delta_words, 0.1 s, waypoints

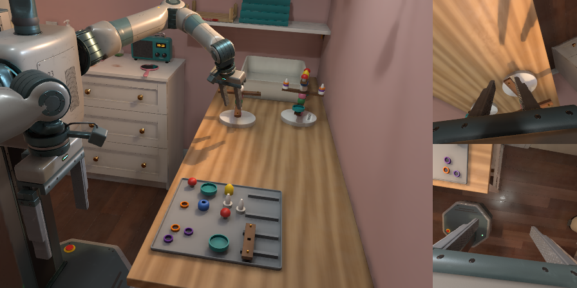R -263 471 533, 0 100 0, -16 0 -99, 128. L 95 544 1378, 22 91 36, -86 0 51, 48. Base. Camera 698, 2 47 88, 100 -5 0

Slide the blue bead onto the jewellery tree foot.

R right 0 tipaway 0 L left 24 down 14 near 114 tipnear 1 cw 7 B500499500
